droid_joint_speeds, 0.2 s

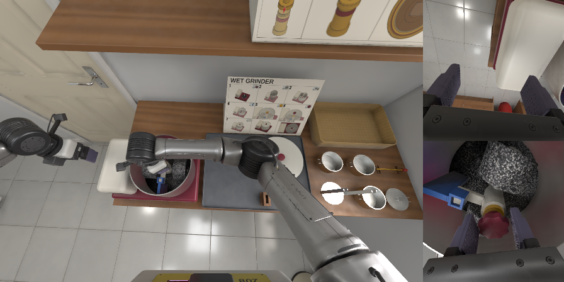R joints 57 -11 -83 87 -124 100 151, 358 191 1077, 0 0 -100, 86 52 0, 50. L joints 73 87 -90 119 81 -75 31, 370 459 1132, 0 0 -100, -5 -100 0, 94. Torso joints 549. Base. Head 0 69. Camera 216 0 1672, 36 0 -93, 0 -100 0

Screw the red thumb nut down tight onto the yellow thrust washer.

[0.21, 0.04, -0.20, 0.01, 0.24, -0.20, -1.32, 0.39, 0.00, 0.00, 0.00, 0.00, 0.00, 0.00, 0.00, 0.00, 0.000, 0.000, 0.000, 0.00, 0.00, 0.00]
